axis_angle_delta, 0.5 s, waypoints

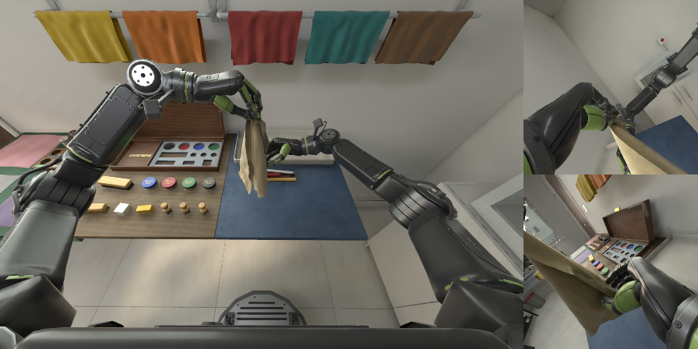R 529 -8 987, -57 73 -37, 79 61 1, 24, tips 15 27 124, 21 66 125, 4 66 125, -12 67 122, -28 69 109. L 479 17 1186, 6 -66 -75, -6 74 -66, 0, tips 12 -42 124, 21 -50 126, 3 -51 126, -13 -47 122, -27 -49 110. Base. Head 0 49. Camera 103 0 1405, 66 0 -75, 0 -100 0

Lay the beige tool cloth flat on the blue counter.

right position: 0.0 0.0 0.0; gripper: 0.9; thumb: 0.0 0.6 0.0; index: 0.0 -0.9 0.0; middle: 0.0 -1.0 0.0; ring: 0.0 -1.2 0.0; little: 0.0 -1.0 0.0
left position: 0.0 0.0 0.0; gripper: 0.0; thumb: 0.5 -2.2 -0.9; index: -0.1 1.2 -0.5; middle: 0.1 0.6 -0.3; ring: 0.0 0.0 0.0; little: 0.0 0.0 0.0
base: 0.0 0.0 0.0
